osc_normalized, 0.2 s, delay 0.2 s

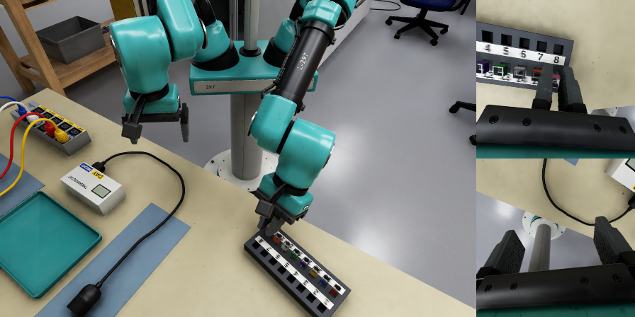R 636 -256 993, 0 0 -100, 0 -100 0, 94. L 792 -38 867, 28 -32 -90, -77 -64 -1, 12. Camera 1111 -129 1412, -68 5 -73, 7 100 1

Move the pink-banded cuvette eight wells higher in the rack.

[0.000, 0.000, 0.000, 0.000, 0.000, 0.000, -1.00, 0.004, -0.002, -0.022, 0.002, 0.020, -0.002, 0.53]
